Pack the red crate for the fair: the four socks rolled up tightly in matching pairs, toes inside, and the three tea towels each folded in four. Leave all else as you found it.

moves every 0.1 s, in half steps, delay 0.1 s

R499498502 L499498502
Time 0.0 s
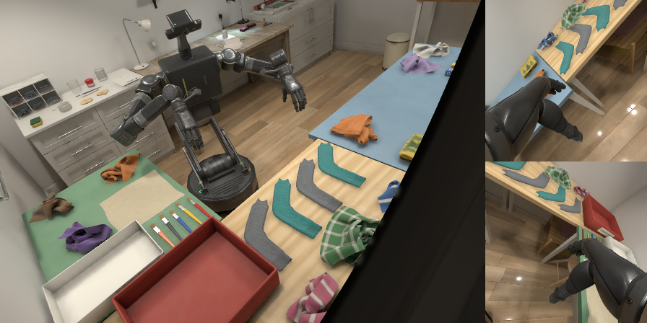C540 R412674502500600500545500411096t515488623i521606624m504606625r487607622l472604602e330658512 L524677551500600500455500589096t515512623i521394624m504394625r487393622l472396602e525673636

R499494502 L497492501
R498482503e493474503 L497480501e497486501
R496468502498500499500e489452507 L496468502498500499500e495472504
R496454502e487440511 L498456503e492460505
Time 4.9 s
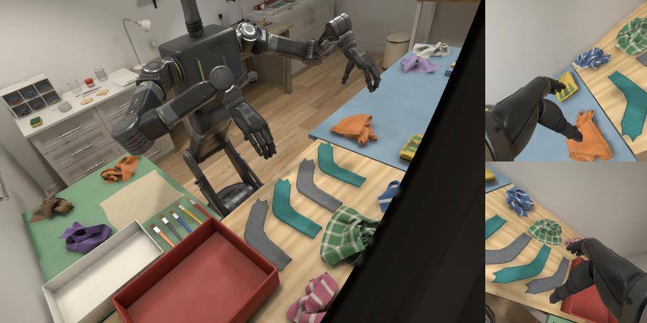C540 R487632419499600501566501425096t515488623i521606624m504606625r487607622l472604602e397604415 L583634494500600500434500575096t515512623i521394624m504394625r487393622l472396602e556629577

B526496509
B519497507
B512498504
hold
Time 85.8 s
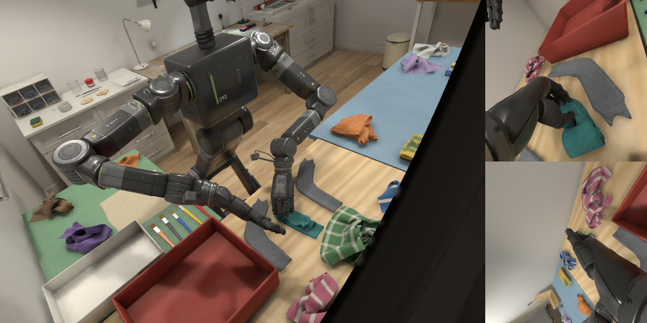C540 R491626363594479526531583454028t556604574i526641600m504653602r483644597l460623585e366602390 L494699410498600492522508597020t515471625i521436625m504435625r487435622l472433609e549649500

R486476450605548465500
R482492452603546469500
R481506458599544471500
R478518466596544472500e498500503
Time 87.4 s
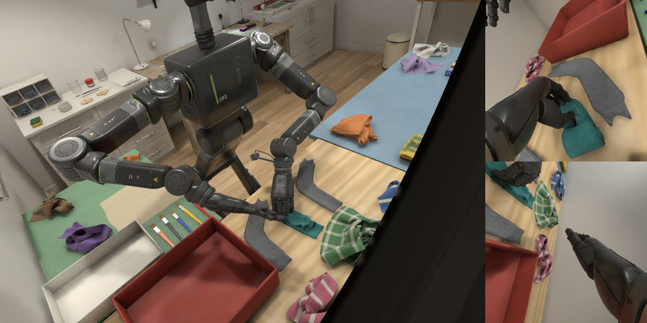C540 R469655354519577439597493522028t556604574i526641600m504653602r483645597l460623585e363601392 L494699410498600492522508597020t515471625i521436625m504435625r487435622l472433609e549649500

R487524553555524502500
R489516549548522501500
R493512547543520502500
R493508543536516503500
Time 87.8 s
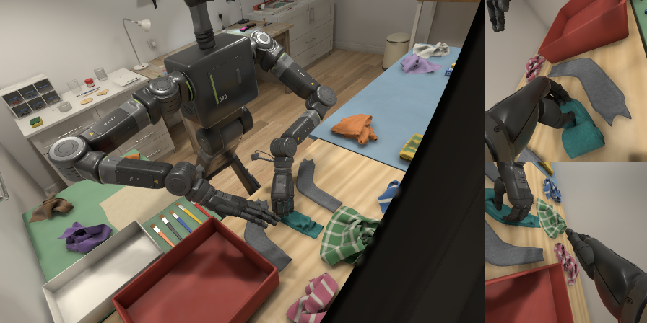C540 R466662366510596472599490499028t556604574i526641600m504653602r483645597l460623585e363601392 L494699410498600492522508597020t515471625i521436625m504435625r487435622l472433609e549649500

R496506537530512504500
R496504530524510503500
R498502522518508501500
R498500515511506502500
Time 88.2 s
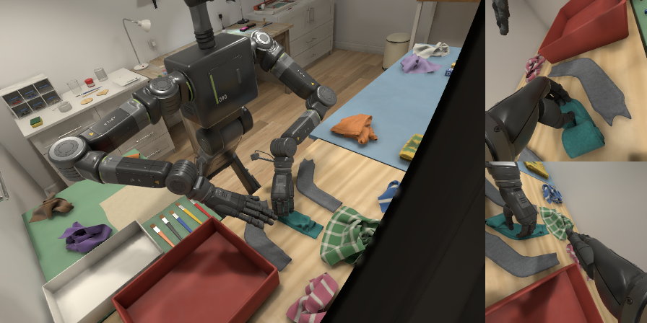C540 R464664374506600494599493487028t556604574i526641600m504653602r483645597l460623585e362601392 L494699410498600492522508597020t515471625i521436625m504435625r487435622l472433609e549649500

R499498509506502501500
hold
R502498501
hold
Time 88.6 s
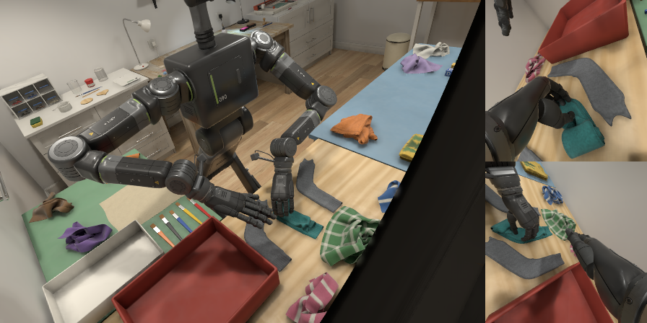C540 R464664377505600500599495484028t556604574i526641600m504653602r483645597l460623585e362601392 L494699410498600492522508597020t515471625i521436625m504435625r487435622l472433609e549649500

hold
R493526512498494499500 L502500501503500499500
R485552521498488499500 L500500500505500499500
R481562528500486500500 L500500500508500498500
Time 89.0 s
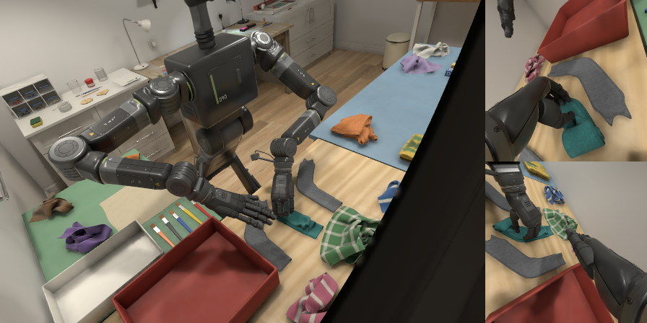C540 R463668378505600499599495487028t556604574i526641600m504653602r483645597l460623585e362601392 L494700410499600493522507597020t515471625i521436625m504435625r487435622l472433609e549648500

R481560531500486500500 L501500498508500498500
R484556535500486500500 L501500498507500500500
R485552537499486502500 L500500500507500500500r500501500l500501500
R483546539499486502500 L500500500508500498500
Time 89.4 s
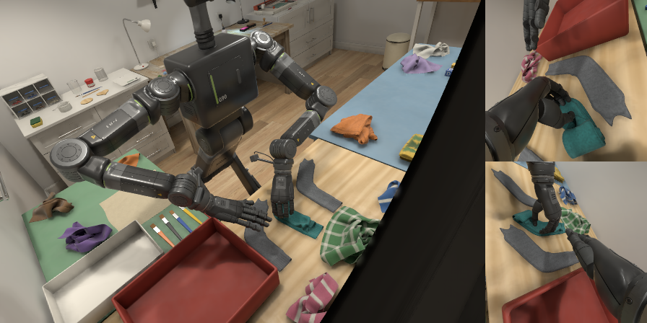C540 R459681384506600500600494498028t556604574i526641600m504653602r483645597l460623585e362603393 L494700410500600499522501597020t515471625i521436625m504435625r487435622l472433609e548647497

R484542542498486499500 L500500500508500498500
R483538551500492496500 L500500500508500498500
R486534559501498491500 L500500500508500498500
R488530567501500491500 L500500500508500498500
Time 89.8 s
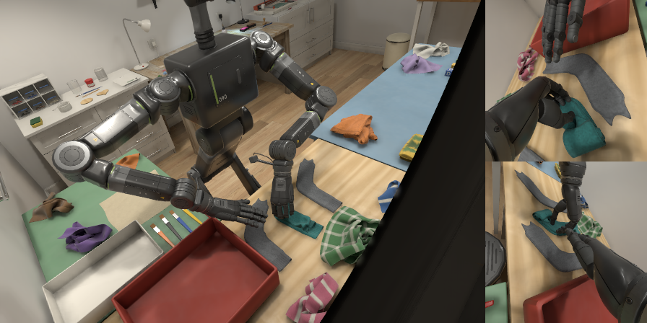C540 R455690394507600500600493505028t556604574i526641600m504653602r483645597l460623585e361604393 L494700410501600505522495597020t515471624i521436625m504435625r487436622l472434609e548646494

R493526573501498491500 L500500500505500499500e499490486
R499524576501498491500e497528510 L500500500505500499500
R503522581501500491500e494538513 L502500501505500499500
R503522584501500491500 L500500500505500499500i500501500m500501500
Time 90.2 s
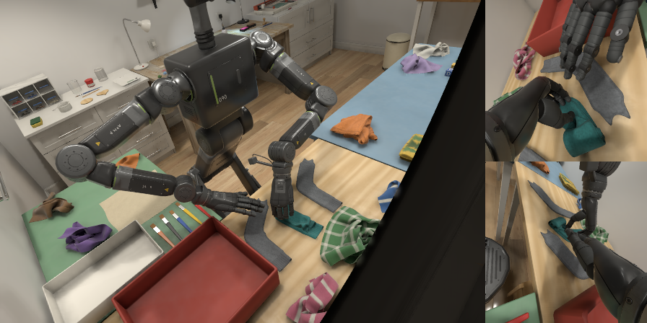C540 R454696408514599500599486506028t556604574i526641600m504653602r483645597l460623585e360607395 L494701410502599510522489597020t515471624i521436625m504436625r487436622l472434609e547644491

R510520585501500491500 L500500500507500500500
R513520583501500491500 L501500498507500500500
R519516572499500490500 L503500499505500499500
R525512559499502490500
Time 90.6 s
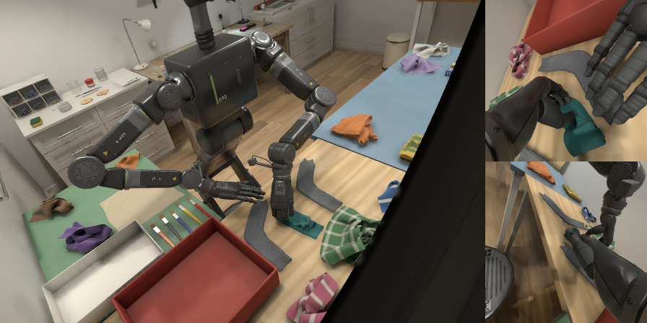C540 R456701426520598501598480505028t556604574i526641600m504653602r483645597l460623585e359618398 L494701410503599515522485596019t515471624i521436625m504437625r487436622l472434609e546643488

R529508545500508493500
R530506535499514497500 Lm500499500
R534506530500516500500
R534506525500516500500
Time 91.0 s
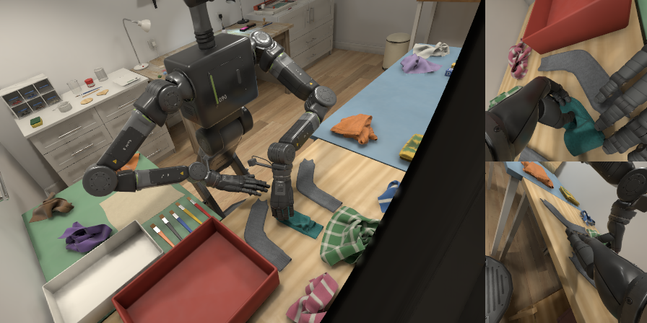C540 R462703435524597499597476498028t556604574i526641600m504653602r483645597l460623585e361631404 L494701410503599516522484596019t515471624i521436625m504436625r487436622l472434609e546643488

R533504522500516500500
R535502519500516500500
R538502514499516502500
R539502509499518502500
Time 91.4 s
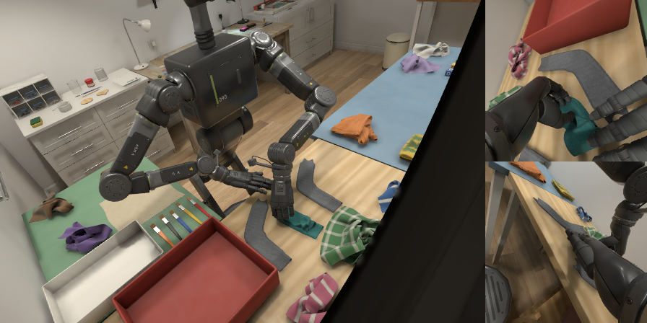C540 R470704439524597496596476487028t556604574i526641600m504653602r483645597l460623585e365643409 L494701410503599516522484596019t515471624i521436625m504436625r487436622l472434609e546643488

R540500503500518500500
R540500499500516500500 Lm500500501
R527498498
hold
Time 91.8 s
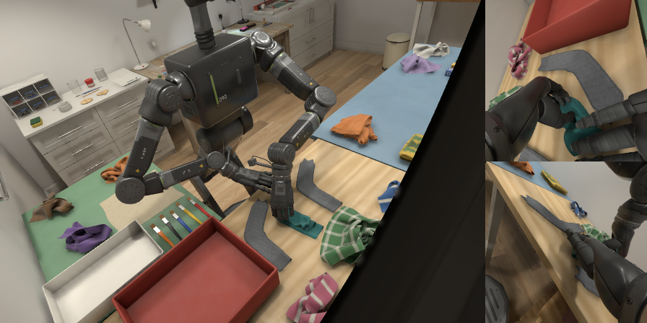C540 R478704439523597494594476475028t556604574i526641600m504653602r483645597l460623585e372654415 L494701410503599516522484596019t515471624i521436625m504436625r487436622l472434609e546643488

hold
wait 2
Lm500499500
L502500501
hold
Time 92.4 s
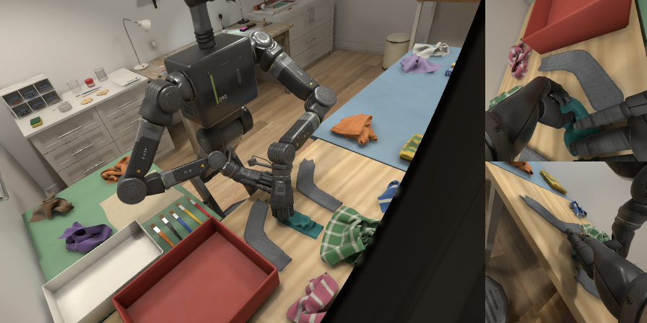C540 R478704439523597494594476476028t556604574i526641600m504653602r483645597l460623585e372655415 L494701410503599516522484596019t515471624i521437625m504436625r487436622l472434609e546643488

L502500501m500499500
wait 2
R504504500498502499500
R506510501499502497500
R506512501499500497500 Li500499500
R507512500
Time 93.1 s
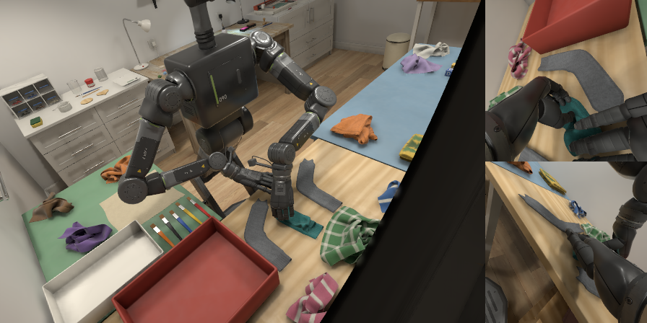C540 R478706439524597493593475475028t556604574i526641600m504653602r483645597l460623585e372655416 L494701410503599516522484596019t515471624i521437625m504436625r487436622l472434609e546643488

R505512499499500497500
R507512500
R507510500499500497500
R507510500 Li499500500
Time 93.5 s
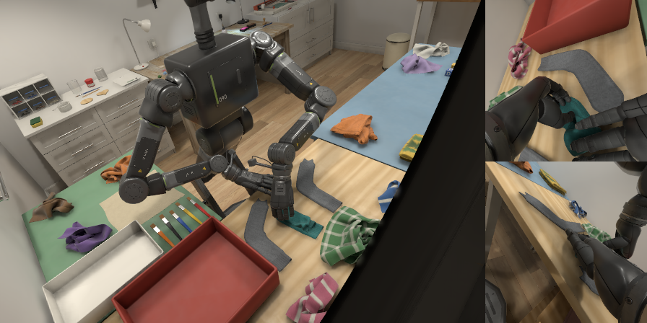C540 R480708439526596493593473475028t556604574i526641600m504653602r483645597l460623585e373656417 L494701410503599516522484596020t515471624i521436625m504436625r487436622l472434609e546643488

R504506500
L503498499
L502490497497500501500
L502482492495500501500
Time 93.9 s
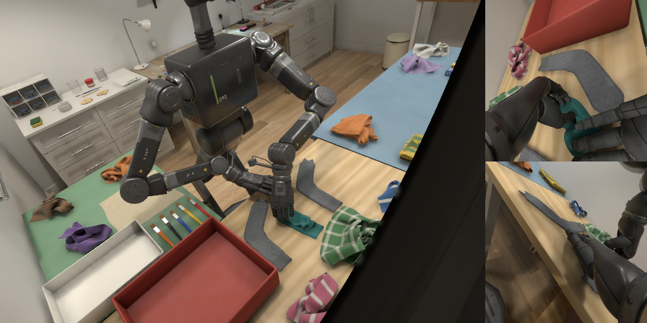C540 R480710439526596493593473475028t556604574i526641600m504653602r483645597l460623585e373657418 L494701409503599516522484596020t515471624i520436625m504436625r487436622l472434609e546643488

L504478489495500501500i501500500
L506478487
L507478488495500501500m500501500
L510478487495500501500t500502500i500497500m500498500r500497500l500497500
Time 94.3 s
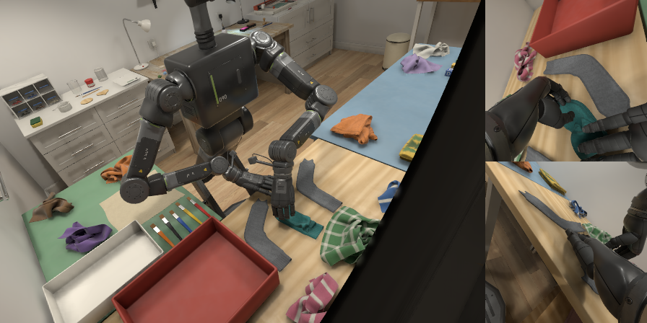C540 R480710439526596493593473475028t556604574i526641600m504653602r483645597l460623585e373657418 L494697407503599512522487597020t515471625i521436625m504435625r487436622l472434609e546642487

L514478488495498501500t500505500i500495500m500495500r500494500l500495500
L517478487495496501500i500495500
L519480488495494501500
L521480485495494501500
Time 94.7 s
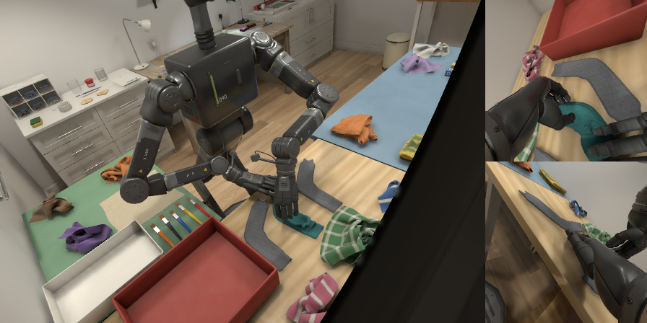C540 R480710439526596492593473475028t556604574i526641600m504653602r483645597l460623585e373657418 L497692404502600508520492598029t515475625i521431625m504431625r487430622l472429609e548640487

L522480483495494501500
L525480482495494501500
L528480480495494501500
L531480479493496500500
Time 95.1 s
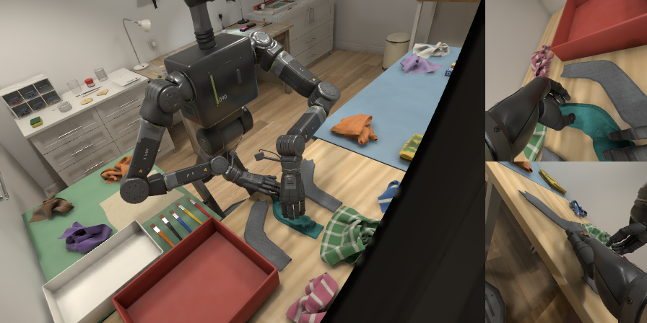C540 R480710439526596493593473475028t556604574i526641600m504653602r483645597l460623585e373657418 L502689400500600504516496599030t515475624i521431625m504431625r487430622l472429609e549639488

L534480478493496500500
L535482481495494501500
L523488488
hold
